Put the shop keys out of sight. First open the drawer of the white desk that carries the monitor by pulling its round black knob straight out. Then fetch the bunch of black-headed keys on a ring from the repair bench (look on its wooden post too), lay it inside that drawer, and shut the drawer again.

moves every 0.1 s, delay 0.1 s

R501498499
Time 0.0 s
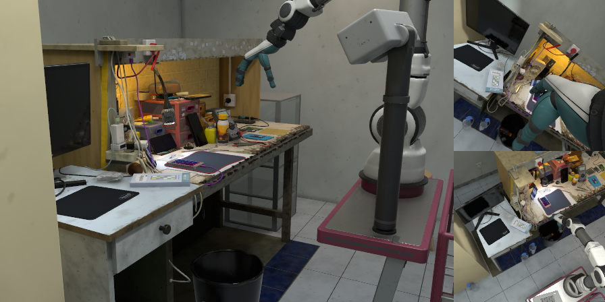C514 R522534615500600500411500547096t515488623i521606624m504606625r487607622e614446546

Rm500498500
R500499498i498500500m500481499r500489501
R500499498i496500500m500456485r500458494
Ri495500500m502445462r502437467
Rm502460456r503450448
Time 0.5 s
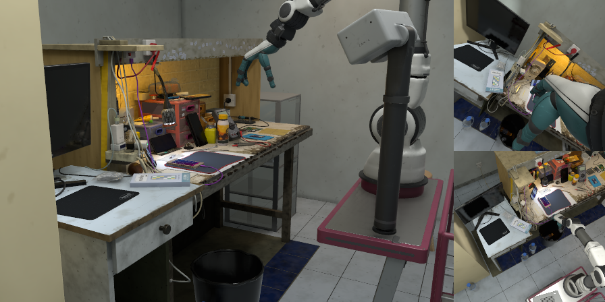C514 R522534615500600500411500547085t515488623i518605624m504572617r487576620e614446546

Ri498500500r502479458
Rr501496480
Rm500499494r500499493
Rt500501500i500499500m500500495r500500495
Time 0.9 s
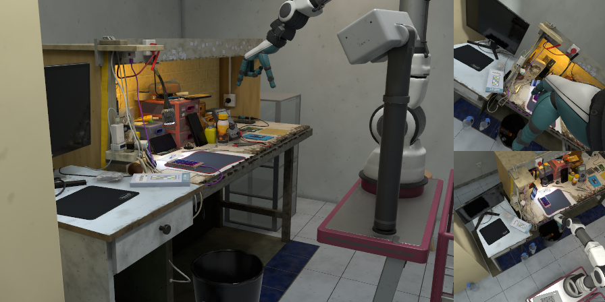C514 R522534615500600500411500547071t515488623i515605624m506543579r490540571e614446546

R496503497500500499500t500512501i500489501r500501496
R490511495501500497500t500514501i500488501
R481522492501499495500t500515501i500485501
R473532489501499493500t500513500i500486500
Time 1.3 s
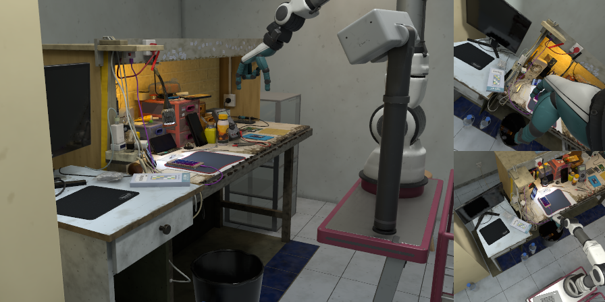C514 R519537614503600501411502546054t515500624i516594625m506544574r490540566e612446547

R468538488501499491500t500513500i500487500
R465541487502498491500t500507500i500494500
R464541485502497493500t500511500i500491500m500500499r500500499
R465542483502496496500t500503500i500496500m501500500r500499500
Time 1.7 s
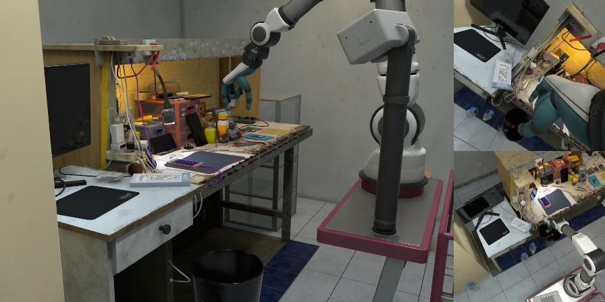C514 R506554610515599502411513544034t515513624i516580625m506544574r490540566e596448555

R468540481503493501500t500502500r500499500
R471538478504490506500t500506499i500492499r500500499
R476532478504488511500t501517497i501482497m500500497r500500497
R482526479503487513500t500499500i500502500m499500500r500501500
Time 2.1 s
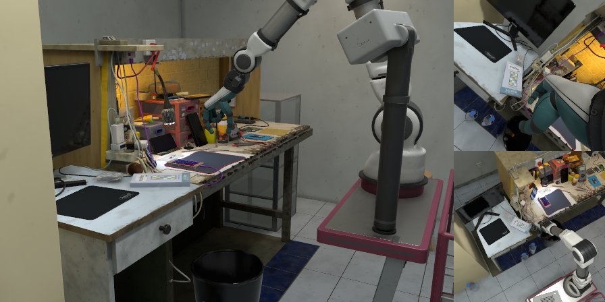C514 R494569603514599507408510537026t515518624i516574625m507544574r490540566e579452560

R487520482503487515500
R490517483502487516500t499491501m500500502
R492513484502488516500r500500501
R494511485502488516500t500499500
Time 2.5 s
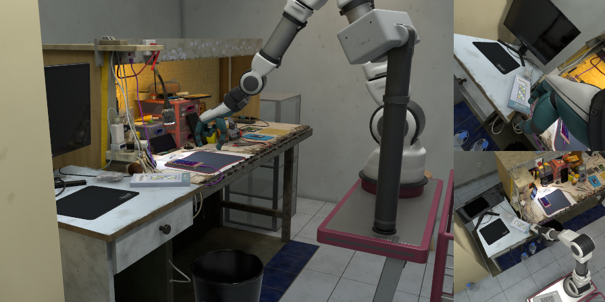C514 R486580595490599512402488517027t515518624i516576625m506543574r490541566e574455567

R495511485502488516500
R496512485502488516500
R496512485502488516500
R496513484502488516500
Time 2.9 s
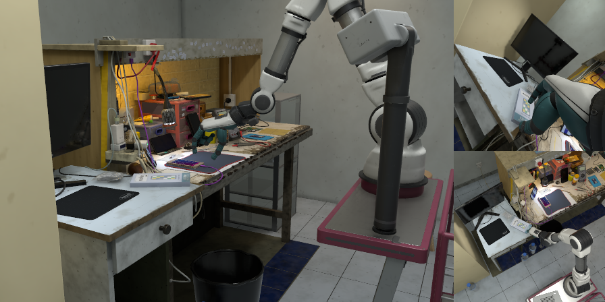C514 R483584590469594512405469502027t515517624i516576625m506544574r490540566e569460575

R496514485502488515500
R497515484502488515500
R497516484503487515500
R497517483503487515500
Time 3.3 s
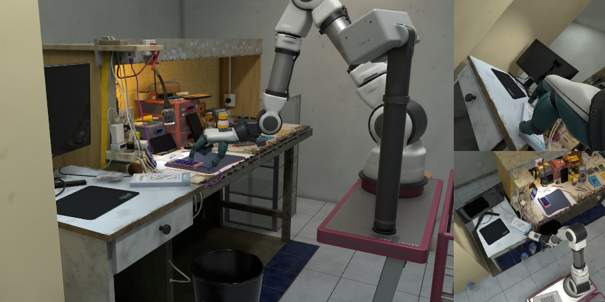C514 R480591582445583506417447482028t515517624i516576625m506544574r490540566e559469586

R497517483503487514500
R497518482503487514500
R498519482504487515500
R498521482504486515500
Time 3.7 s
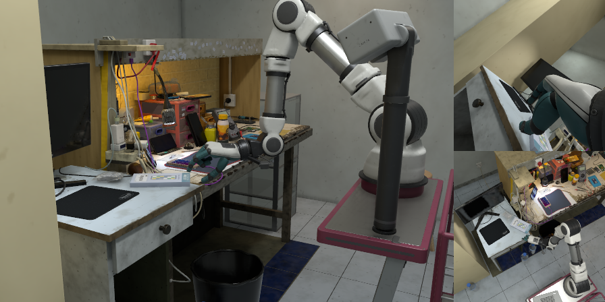C514 R478597576431573500431435467028t515517624i516576625m506544574r490540566e548484596

R498521482504486514500
R499522481504486513500
R499522480505487513500
R499523480505487513500
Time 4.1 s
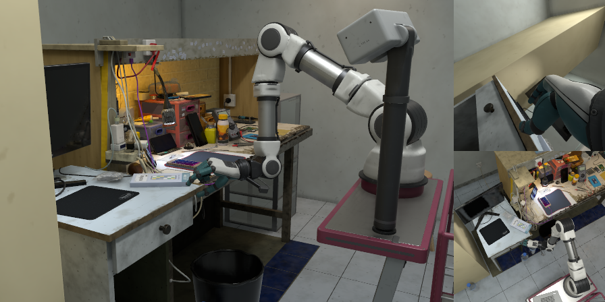C514 R477606567418556487457425450028t515517624i516576625m506544574r490540566e538502604

R499523480505487513500
R500522481505487512500
R500518484504489510500
R500514488503492508500
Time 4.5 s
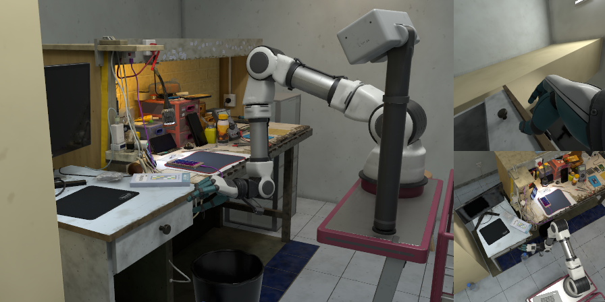C514 R476615560412542476480423439028t515517624i516576625m506544574r490540566e530518606

R500507492502495505500
R500502496
hold
hold
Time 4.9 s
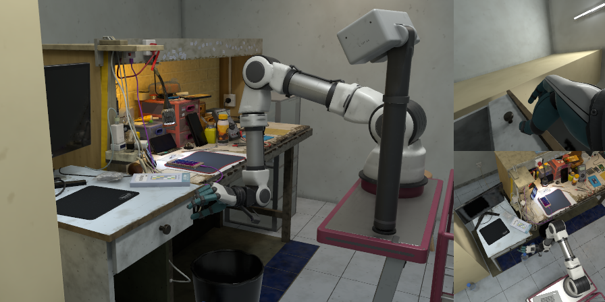C514 R476619557412537471489424436028t515517624i516576625m506544574r490540566e528525605

hold
hold
R501498499
R500497499
R500497499
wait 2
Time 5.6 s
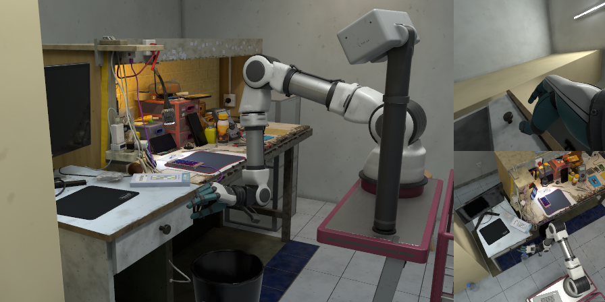C514 R476618557412537471489424436028t515517624i516576625m506544574r490540566e528524605

R500499498
R495502494
R490506490
R484510485
R481512483
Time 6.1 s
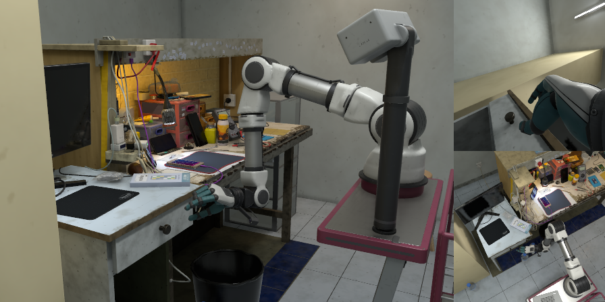C514 R474620555412537471489424436028t515517624i516576625m506544574r490540566e526526604

R480512483
R480511486
R481508490
R482505494500500500500
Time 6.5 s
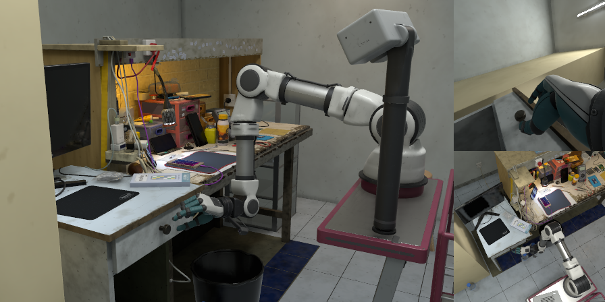C514 R466625549412537471489424436028t515517624i516576625m506544574r490540566e522532600

R485504497
R488503498
R493501499
R497499499
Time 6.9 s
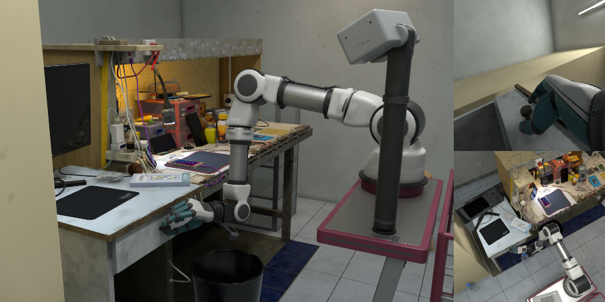C514 R459627547412537471489424436028t515517624i516576625m506544574r490540566e520535598

hold
Rt500505500i500496500
hold
Ri500496500
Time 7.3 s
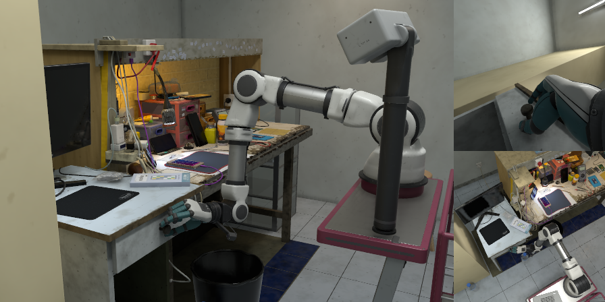C514 R458628547412537471489424436024t515519624i516574625m506544574r490540566e520535598

Rt500504500i500496500
hold
Rt500503500i500496500
Rt500504500i500496500
Ri499496500
Rt499504500i499496500
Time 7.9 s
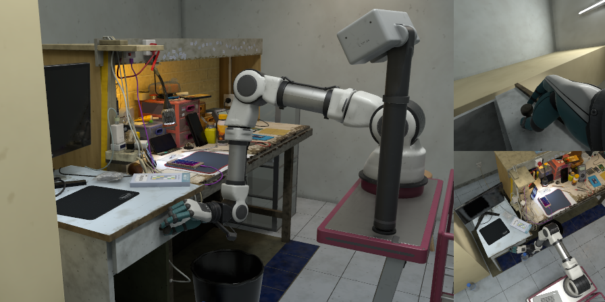C514 R458628547412537471489424436015t515525624i516568625m506543574r490540566e520535598

Rt500504500i500496500
Rt500504500i500501500
Rt500501500i500501500
Rt501504499i501493499m500500499r500500499
Rt501508498i502489498m500500497r500500497
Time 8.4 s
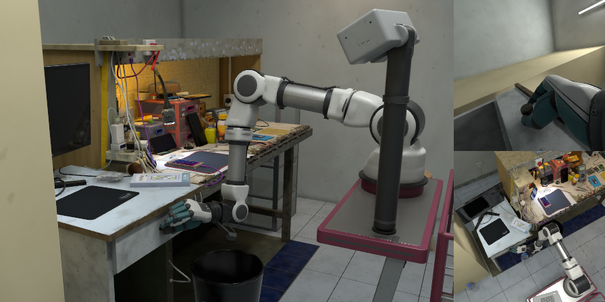C514 R458628547412537471489424436011t515529625i515567626m506544574r490540566e520535598

hold
Rt501509497i501490497m500500497r500500497
Rt501511497i501488497m500500497r500500497
Rt501512497i501486496m500500497
Rt501514496i502484495m500500497r500500497
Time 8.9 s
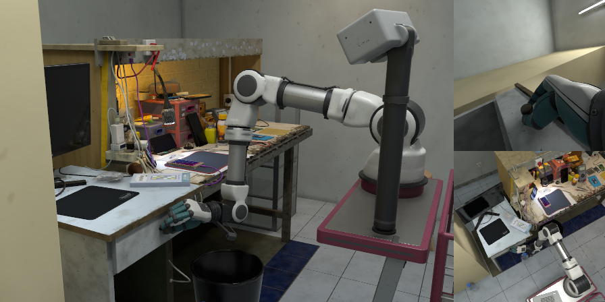C514 R458628547412537471489424436008t515531624i515564626m507544569r490540561e520535598

R505498498t502517495i503482494m500500497
R512499494t502519494i503480493m500500497r500501497
R523499488t503519494m500500497
R533498484t503518494m500500497r500501498
R539498480m500501498r500501498
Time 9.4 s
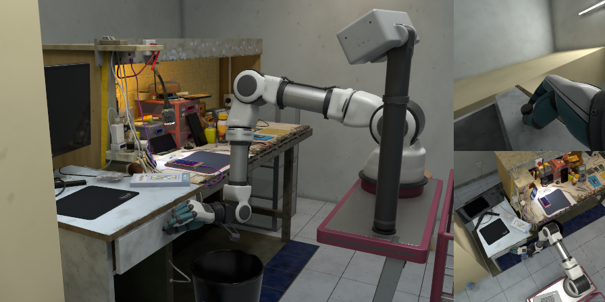C514 R460628546412537471489424436007t514532624i515564626m507544566r490541558e520535598

R541499479e498503497
R544499477
R543498478
R545498477
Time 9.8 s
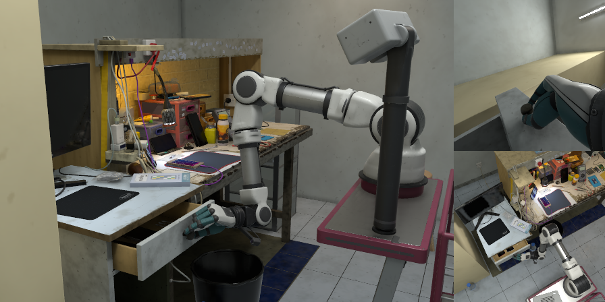C514 R477628537412537471489424436007t514532624i515564625m507545563r490542556e520536597

R544499477
R545499477e504521512
R544499478e506525514
R543499479e507528515
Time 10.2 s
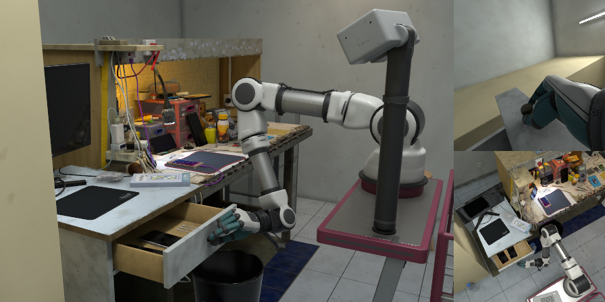C514 R494628528412537472489424436007t514532624i515564625m507545563r490542556e519542598

R541499479e509530516
R534498483e507527512
R527498487
R518499491
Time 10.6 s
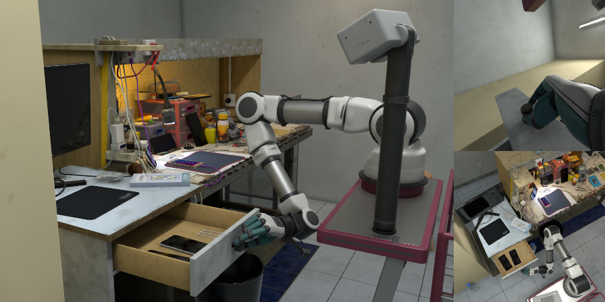C514 R508628521412537472488424436007t514532624i515563625m507545563r490542556e522554604

hold
hold
hold
Rt503513496i503485495m500500499r500501500
Rt501504499i501495499m500500499r500501500
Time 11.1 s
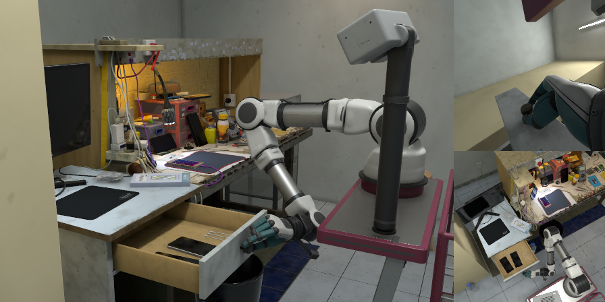C514 R513628518412537471489424436008t515532624i515564626m507545563r490543556e522557604

Rt500499500i500501500m500500501r500499500
Rt500497500i500503500m500500501r500499500
Rt500496500i500504500
Rt501489500i500510499m500500502r500499504
Rt501489500i500508499m500499507r500498506
Rt501493500i500505500m500498508r500498506
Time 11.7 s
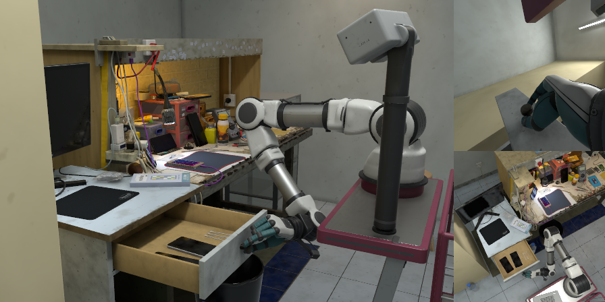C514 R514627518412537471489424436016t514526624i515570626m507545564r490542557e522557604

Rt500498500m499499507r500499506
Ri500499500r500500504
R502498500i500499500m500501502
R507493503498498500500
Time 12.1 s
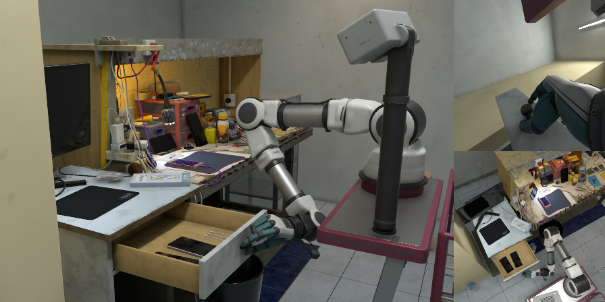C514 R514628518412537471489424436025t515519624i515575625m506543573r490540565e522557604

R512487507496496500500m500500501r500500501e512492518
R514478512493492500500e521483530
R514471517489488500500
R513467520487486500500
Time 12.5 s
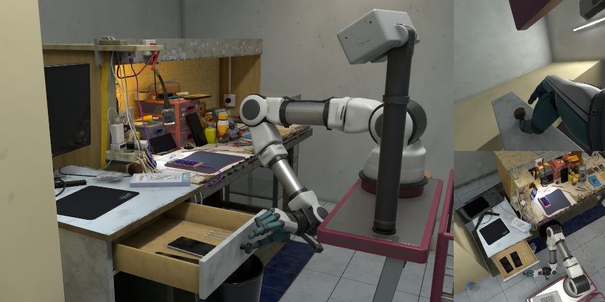C514 R518623521414536464492420440025t515519624i515574625m506543574r490540566e527554611

R512464523486486499500
R508464528485488498500
R501466533484491496500i500499500e524466518
R490473539484497493500t500505499i500495499m500500499r500500499e535474527
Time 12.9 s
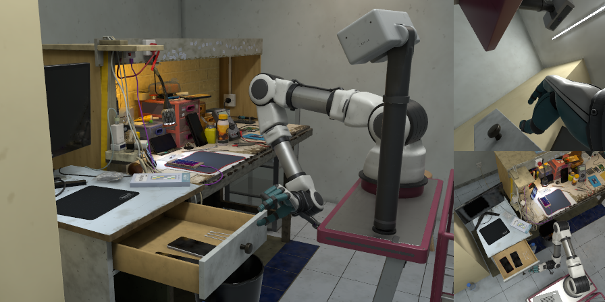C514 R523608530423528442500410456025t515519624i515574625m506543574r490540566e535538618

R479480544486503491500t500500501i500499500m500501500r500501500e539480529
R472486546488507489500t500504500i500496500m500500499e532481521
R469490544489509488500t500499500i500501500m500500501r500500501e521481510
R467492544490511487500t500501500
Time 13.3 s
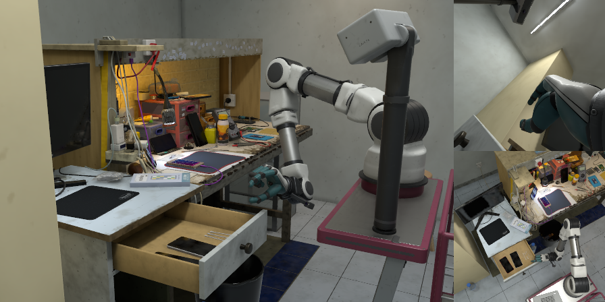C514 R516600548426525438488404476022t515521624i515572625m506544573r490541566e548527628

R466493545490512487500i500501500
R468493544490511488500
R468493545489511489500i500501500
R468493546489511489500t500506499i500496499m500500499r500500499
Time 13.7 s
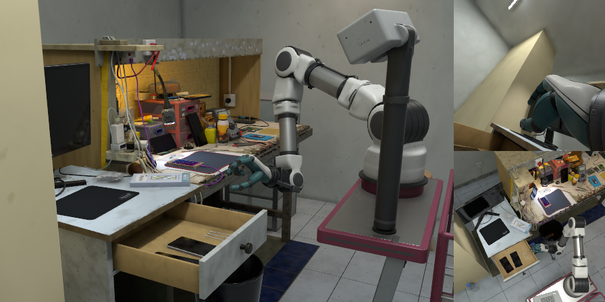C514 R502597567423530444468405493021t515522624i515572625m506543574r490540566e555519629

R469493546488511490500t500501500i500501500m500501500
R470492547487510491500t500504499i500497500m500500499
R471493547486510492500t500499501i500500501m500500501
R472493547485510493500t500503500i500497500m500499500
